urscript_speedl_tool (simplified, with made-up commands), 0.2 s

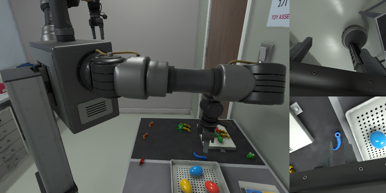R 258 521 603, 0 100 0, -32 0 -95, 24. L -324 59 1213, 0 100 0, 66 0 -75, 110. Base. Camera 590, -2 39 92, 100 4 0

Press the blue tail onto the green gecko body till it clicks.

right: speedl(in_tool([0.000, -0.001, 0.031, 0.00, 0.00, 0.00]), a=5)
right: rq_move(200)
left: speedl(in_tool([0.000, 0.000, 0.000, 0.00, 0.00, 0.00]), a=5)
left: rq_move(0)
set_base([0.000, 0.000, 0.00])
